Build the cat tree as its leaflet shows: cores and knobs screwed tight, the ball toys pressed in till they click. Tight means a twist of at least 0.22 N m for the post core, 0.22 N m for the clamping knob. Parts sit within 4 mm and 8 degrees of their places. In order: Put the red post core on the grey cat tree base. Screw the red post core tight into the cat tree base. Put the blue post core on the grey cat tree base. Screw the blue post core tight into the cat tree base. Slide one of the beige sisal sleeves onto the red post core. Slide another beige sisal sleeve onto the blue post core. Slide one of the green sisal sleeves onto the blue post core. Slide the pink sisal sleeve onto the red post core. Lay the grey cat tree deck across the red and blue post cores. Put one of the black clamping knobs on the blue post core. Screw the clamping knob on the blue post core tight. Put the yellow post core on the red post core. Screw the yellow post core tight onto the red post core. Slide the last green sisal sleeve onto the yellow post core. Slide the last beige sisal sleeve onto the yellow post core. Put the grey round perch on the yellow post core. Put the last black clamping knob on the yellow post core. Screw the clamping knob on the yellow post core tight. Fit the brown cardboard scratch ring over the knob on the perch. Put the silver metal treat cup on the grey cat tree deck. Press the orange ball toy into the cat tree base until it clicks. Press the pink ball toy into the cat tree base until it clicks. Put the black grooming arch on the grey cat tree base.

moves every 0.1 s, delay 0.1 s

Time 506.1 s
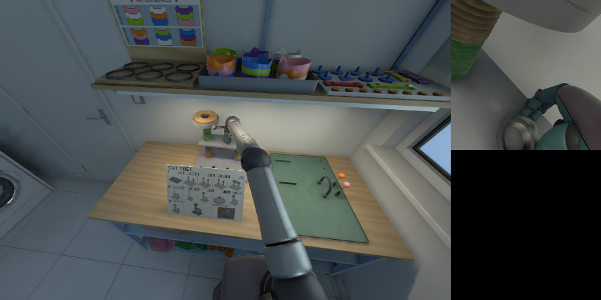C544 R503667449501600500490500600056t515514624i523584626m506585625r490540563l479539557e525599336

Rt500488500i501505500r500500502
Rt500494500i500503500m500504500r500500501l500500501
R501498498t500499500m500504500
R501497498
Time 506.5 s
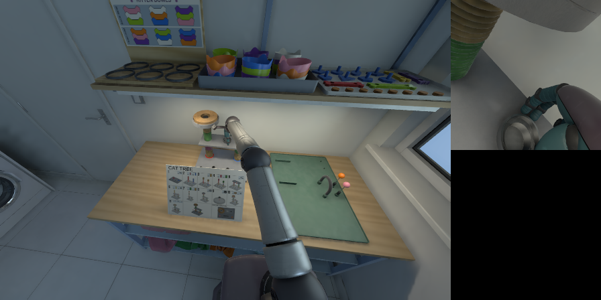C544 R503667449501600500491500600071t515503625i524589626m506588625r490540565l479539559e525599335

R501496498
R501496498m500499500
R501496498m500499500
hold
